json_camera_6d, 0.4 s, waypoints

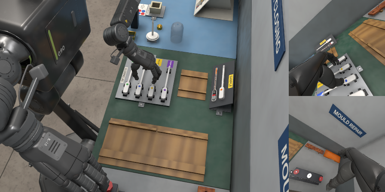R -132 149 650, 0 60 80, 93 28 -22, 96, tips 15 -12 123, 21 106 124, 4 106 125, -13 107 122, -28 104 102. L 3 -69 1319, 2 63 77, -98 -13 14, 52, tips 15 -14 125, 24 -81 126, 6 -81 125, -10 -40 66, -21 -39 60. Base. Camera 1102, 0 -60 -80
{"right": {"position": [-0.132, 0.149, 0.650], "rotation": [0.355, -0.749, 0.559, 0.935, 0.282, -0.216], "gripper": 0.096, "thumb": [0.015, -0.012, 0.123], "index": [0.021, 0.106, 0.124], "middle": [0.004, 0.106, 0.125], "ring": [-0.013, 0.107, 0.122], "little": [-0.028, 0.104, 0.102]}, "left": {"position": [0.003, -0.069, 1.319], "rotation": [-0.187, 0.762, -0.620, -0.982, -0.130, 0.136], "gripper": 0.052, "thumb": [0.015, -0.014, 0.125], "index": [0.024, -0.081, 0.126], "middle": [0.006, -0.081, 0.125], "ring": [-0.010, -0.040, 0.066], "little": [-0.021, -0.039, 0.060]}, "base": [0.000, 0.000, 0.000]}

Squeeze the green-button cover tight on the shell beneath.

{"right": {"position": [-0.131, 0.149, 0.650], "rotation": [0.355, -0.750, 0.559, 0.935, 0.283, -0.215], "gripper": 0.096, "thumb": [0.015, -0.012, 0.123], "index": [0.021, 0.106, 0.124], "middle": [0.004, 0.106, 0.125], "ring": [-0.013, 0.107, 0.122], "little": [-0.028, 0.104, 0.102]}, "left": {"position": [0.105, -0.100, 1.301], "rotation": [-0.194, 0.774, -0.602, -0.981, -0.145, 0.129], "gripper": 0.070, "thumb": [0.015, -0.004, 0.125], "index": [0.024, -0.090, 0.126], "middle": [0.006, -0.089, 0.125], "ring": [-0.010, -0.040, 0.066], "little": [-0.021, -0.039, 0.060]}, "base": [0.000, 0.000, 0.000]}
